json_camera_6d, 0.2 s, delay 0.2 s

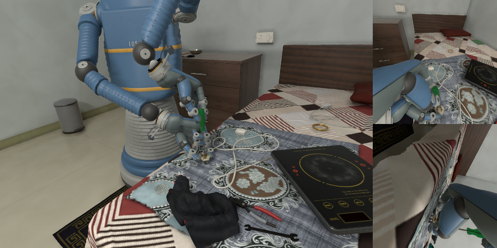R 72 132 896, 43 68 -60, 88 -15 46, 20, tips 26 42 198, 28 105 200, 11 72 101, -19 69 90. L 54 -32 847, 36 93 -4, -61 20 -77, 4, tips 28 -54 198, 29 -96 201, 11 -72 101, -19 -69 90. Camera 518, -6 -91 -41
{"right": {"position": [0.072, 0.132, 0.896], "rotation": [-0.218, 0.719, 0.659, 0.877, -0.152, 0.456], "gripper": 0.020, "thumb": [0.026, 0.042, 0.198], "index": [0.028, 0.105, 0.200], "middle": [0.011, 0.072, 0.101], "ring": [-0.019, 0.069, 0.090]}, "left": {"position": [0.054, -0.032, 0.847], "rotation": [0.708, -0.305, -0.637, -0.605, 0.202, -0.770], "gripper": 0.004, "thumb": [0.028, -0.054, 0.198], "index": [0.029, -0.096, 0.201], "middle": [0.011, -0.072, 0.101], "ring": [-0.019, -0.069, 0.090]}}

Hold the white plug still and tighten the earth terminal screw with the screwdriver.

{"right": {"position": [0.072, 0.131, 0.896], "rotation": [-0.219, 0.720, 0.659, 0.877, -0.151, 0.457], "gripper": 0.005, "thumb": [0.027, 0.053, 0.196], "index": [0.029, 0.095, 0.198], "middle": [0.011, 0.072, 0.101], "ring": [-0.019, 0.069, 0.090]}, "left": {"position": [0.055, -0.032, 0.848], "rotation": [0.460, -0.237, -0.855, -0.843, 0.184, -0.505], "gripper": 0.000, "thumb": [0.027, -0.065, 0.195], "index": [0.031, -0.083, 0.197], "middle": [0.011, -0.072, 0.101], "ring": [-0.019, -0.069, 0.090]}}
